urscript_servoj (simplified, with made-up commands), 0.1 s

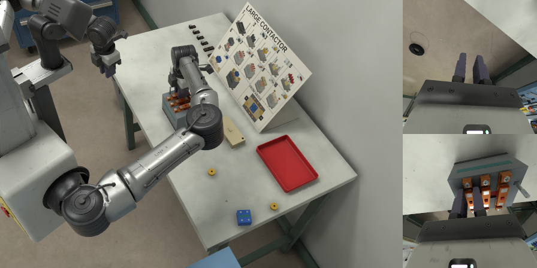R joints 96 10 -102 71 99 -82 79, 598 -1 106, 0 0 -100, -31 -95 0, 15. L joints 114 48 -109 122 103 -81 72, 430 198 175, 0 0 -100, 2 -100 0, 18. Torso joints 232. Base. Camera -124 -655 1188, 48 35 -81, 69 -72 9
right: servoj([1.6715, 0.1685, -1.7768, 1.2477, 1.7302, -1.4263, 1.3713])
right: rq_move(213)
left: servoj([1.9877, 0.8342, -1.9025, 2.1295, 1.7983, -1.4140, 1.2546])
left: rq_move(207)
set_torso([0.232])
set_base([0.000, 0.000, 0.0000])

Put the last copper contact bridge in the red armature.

right: servoj([1.6702, 0.1688, -1.7771, 1.2485, 1.7295, -1.4254, 1.3720])
right: rq_move(173)
set_base([0.000, 0.000, -0.0002])
